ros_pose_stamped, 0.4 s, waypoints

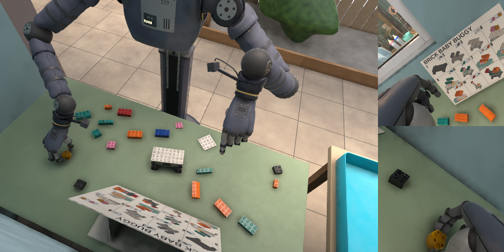R 520 -260 21, 0 0 -100, 98 -20 0, 33, tips 15 22 124, 24 69 125, 6 71 125, -10 40 66, -22 39 59. L 444 328 333, 0 0 -100, -100 0 0, 48, tips 15 -4 124, 15 -90 125, 6 -44 74, -10 -40 66, -21 -39 59. Base. Camera 831 290 883, -58 -11 -81, -29 96 8
right_pose: {position: {x: 0.5202, y: -0.2601, z: 0.0214}, orientation: {x: -0.773, y: -0.634, z: -0.001, w: 0.000}}
right_gripper: {position: 0.0331}
right_thumb: {thumb_x: 0.0150, thumb_y: 0.0219, thumb_z: 0.1242}
right_index: {index_x: 0.0236, index_y: 0.0690, index_z: 0.1254}
right_middle: {middle_x: 0.0063, middle_y: 0.0709, middle_z: 0.1248}
right_ring: {ring_x: -0.0101, ring_y: 0.0403, ring_z: 0.0658}
right_little: {little_x: -0.0216, little_y: 0.0391, little_z: 0.0595}
left_pose: {position: {x: 0.4444, y: 0.3284, z: 0.3333}, orientation: {x: 0.707, y: -0.707, z: 0.001, w: 0.001}}
left_gripper: {position: 0.0481}
left_thumb: {thumb_x: 0.0149, thumb_y: -0.0038, thumb_z: 0.1242}
left_index: {index_x: 0.0147, index_y: -0.0900, index_z: 0.1248}
left_middle: {middle_x: 0.0062, middle_y: -0.0436, middle_z: 0.0739}
left_ring: {ring_x: -0.0100, ring_y: -0.0404, ring_z: 0.0655}
left_little: {little_x: -0.0214, little_y: -0.0392, little_z: 0.0592}
base: {forward: 0.0000, left: 0.0000, turn_left: 0.000}

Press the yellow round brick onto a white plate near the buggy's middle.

right_pose: {position: {x: 0.5203, y: -0.2600, z: 0.0218}, orientation: {x: -0.773, y: -0.634, z: -0.001, w: 0.000}}
right_gripper: {position: 0.0251}
right_thumb: {thumb_x: 0.0149, thumb_y: 0.0227, thumb_z: 0.1243}
right_index: {index_x: 0.0237, index_y: 0.0658, index_z: 0.1256}
right_middle: {middle_x: 0.0063, middle_y: 0.0645, middle_z: 0.1258}
right_ring: {ring_x: -0.0103, ring_y: 0.0400, ring_z: 0.0653}
right_little: {little_x: -0.0213, little_y: 0.0391, little_z: 0.0592}
left_pose: {position: {x: 0.4442, y: 0.3286, z: 0.3333}, orientation: {x: 0.707, y: -0.707, z: 0.001, w: 0.001}}
left_thumb: {thumb_x: 0.0151, thumb_y: -0.0041, thumb_z: 0.1239}
left_middle: {middle_x: 0.0062, middle_y: -0.0436, middle_z: 0.0737}
left_ring: {ring_x: -0.0101, ring_y: -0.0406, ring_z: 0.0650}
left_little: {little_x: -0.0211, little_y: -0.0392, little_z: 0.0591}
base: {forward: 0.0001, left: 0.0000, turn_left: 0.000}
